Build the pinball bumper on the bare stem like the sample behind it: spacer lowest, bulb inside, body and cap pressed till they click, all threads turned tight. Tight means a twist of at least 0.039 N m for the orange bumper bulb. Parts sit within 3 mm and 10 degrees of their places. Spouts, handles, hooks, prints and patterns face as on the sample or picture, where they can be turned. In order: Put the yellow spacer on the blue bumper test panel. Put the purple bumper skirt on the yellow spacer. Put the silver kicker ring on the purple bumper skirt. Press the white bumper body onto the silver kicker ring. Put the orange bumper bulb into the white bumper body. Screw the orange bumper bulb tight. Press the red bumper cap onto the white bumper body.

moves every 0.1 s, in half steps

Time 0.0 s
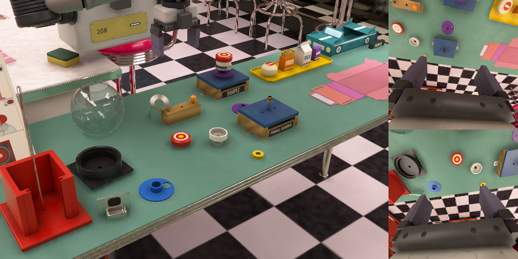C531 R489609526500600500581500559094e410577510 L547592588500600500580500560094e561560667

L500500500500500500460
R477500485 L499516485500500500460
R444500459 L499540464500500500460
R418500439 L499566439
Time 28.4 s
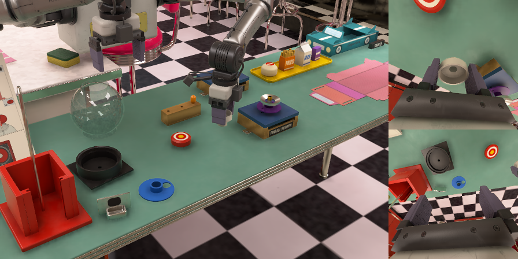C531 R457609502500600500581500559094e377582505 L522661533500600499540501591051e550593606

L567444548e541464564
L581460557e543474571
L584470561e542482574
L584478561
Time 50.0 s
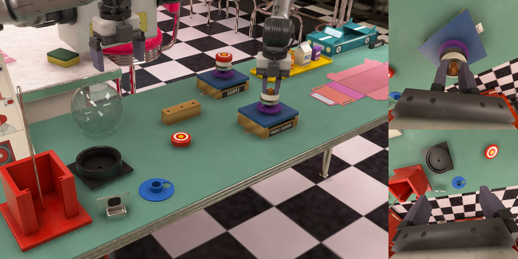C531 R457609502500600500581500559094e377582505 L558654559500600500600500496025e567592638

L500498500500390500500
L500500500500390500500e498490501
L500500500500390500500
L500500500500390500500
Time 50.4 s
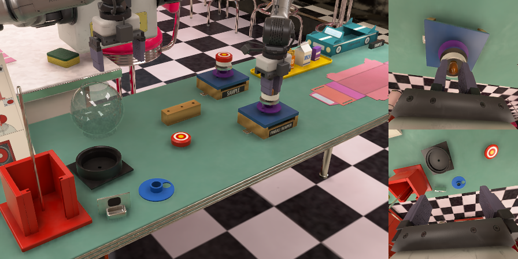C531 R457609502500600500581500559094e377582505 L558654559500600500574500568025e567590638

L500500500500396500500e497490499
L500500500500432500500
hold
L500500500500496500500
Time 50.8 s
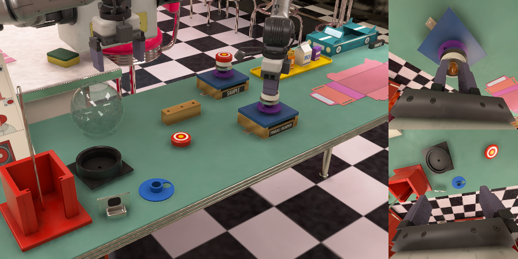C531 R457609502500600500581500559094e377582505 L558654559500600500532500595025e567588637

L500500500500500500488
hold
hold
hold
hold
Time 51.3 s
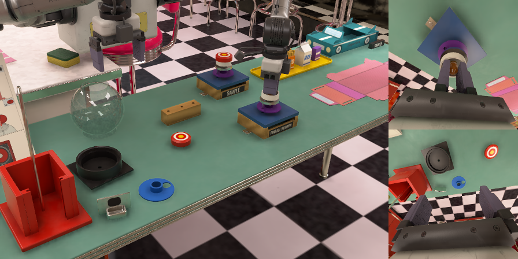C531 R457609502500600500581500559094e377582505 L558654559500600500532500595016e567588638

hold
L500500500500508500500
L500500500500544500500
L500500500500582500500
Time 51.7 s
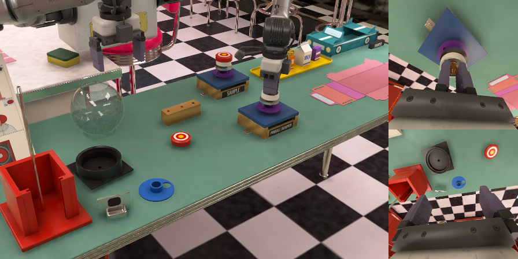C531 R457609502500600500581500559094e377582505 L558654559500600500543500590016e567589638

L500500500500604500500e503510501
L500500500500608500500
L499500498500610500500e501502502
L499500498500608500500
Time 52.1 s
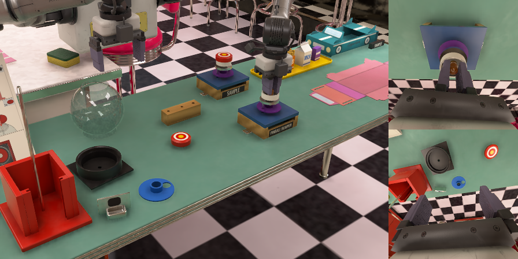C531 R457609502500600500581500559094e377582505 L558654559500600500593500537016e567591638

L499500498500610500500
L499500498500608500500e502510499
L497500499500608500500
L497500499500610500500e500502500
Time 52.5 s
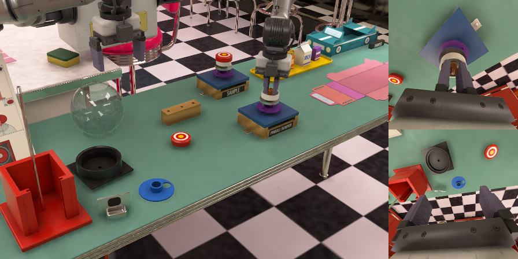C531 R457609502500600500581500559094e377582505 L558654559500600500592500462016e568593638

L497500499501610502500
L497500499500610500500
L497500499500610500500e501504504
L497500499500610500500
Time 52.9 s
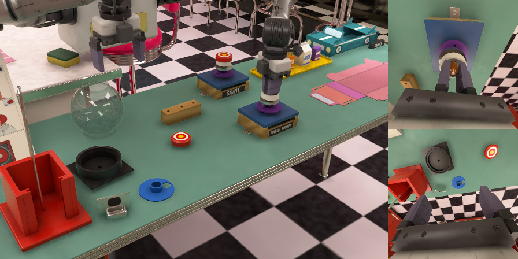C531 R457609502500600500581500559094e377582505 L558654559501600500539500408016e568594638

L497500499501610502500
L497500499501608502500e501506504
L497500499500608500500
L498500501500610500500
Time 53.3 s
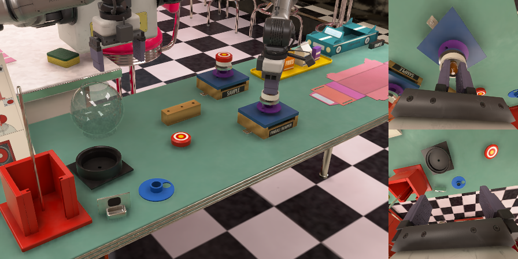C531 R457609502500600500581500559094e377582505 L558654559501600500464500407016e568595638

L498500501501610502500e501504502
L498500501501610502500
L498500501500610500500
L498500501500604500506e501504504
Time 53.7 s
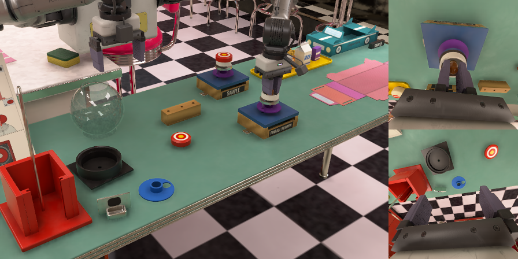C531 R457609502500600500581500559094e377582505 L558654559500600500413500450016e568597639

L499500498500572500500
L499500498500538500500
hold
hold
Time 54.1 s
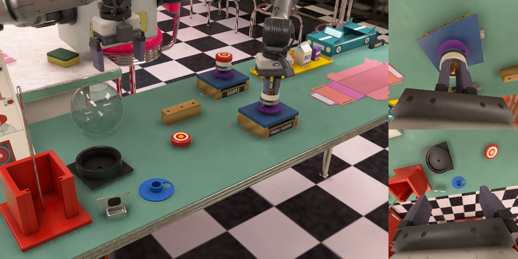C531 R457609502500600500581500559094e377582505 L558654559501600500400501492016e568597639

hold
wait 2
L497500499501502502510
hold
hold
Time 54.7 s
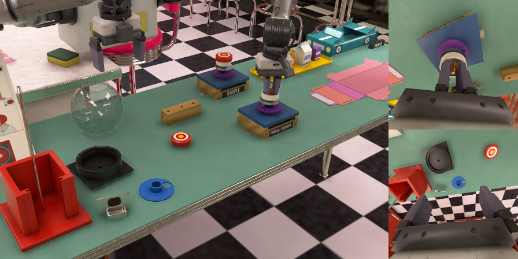C531 R457609502500600500581500559094e377582505 L558654559500600501400500492016e568597639

hold
hold
L500500500
hold
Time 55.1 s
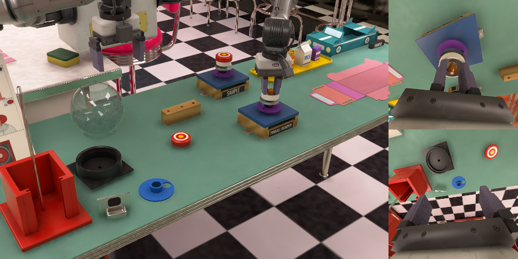C531 R457609502500600500581500559094e377582505 L557654559500600500400500493026e568597639

hold
hold
L500472500
L495446498
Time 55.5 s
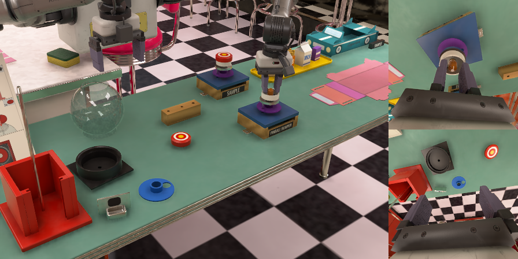C531 R457609502500600500581500559094e377582505 L557651559500600500400500493026e568596639

L468446484497498499500e492472484
L436472472500498500540e486476467
L413500462500498500540
L406522460500498500540
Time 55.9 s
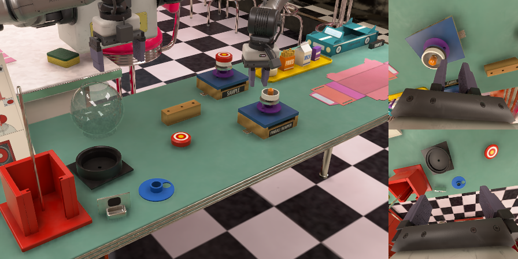C531 R457609502500600500581500559094e377582505 L544646553500600500400500491030e566592633

L406534460500498500540
L409536461500500500537e472512436
L408536459500500500500e467512433
L408538459e462514431
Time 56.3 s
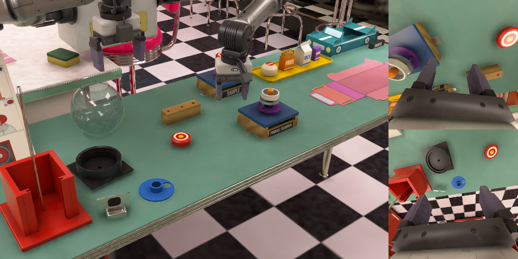C531 R457609502500600500581500559094e377582505 L525654544500600500400500491067e560594619

L408540459500498500500e457518431
L409538461e457520435
L409540461e453524436
L411540460498498501500e449524438
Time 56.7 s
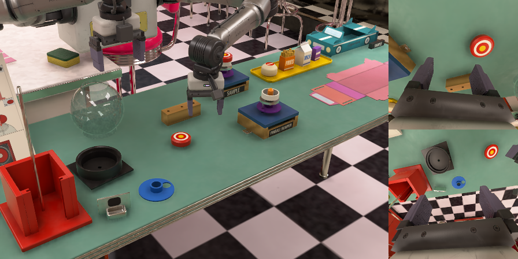C531 R457609502500600500581500559094e377582505 L507662536500600500401500490072e551599605

L418542464e446522439
L429538469
L449536476
L467530487
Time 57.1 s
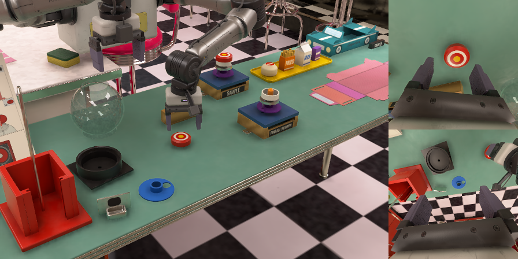C531 R457609502500600500581500559094e377582505 L494669530500600500401500489072e541604595

L487516494
L496506500
hold
hold
L500522500
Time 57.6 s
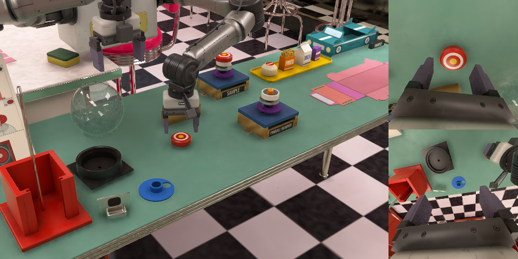C531 R457609502500600500581500559094e377582505 L492671530500600500401500489072e539605594

L499542498
L499548498
L500538500500500500473
L500524500
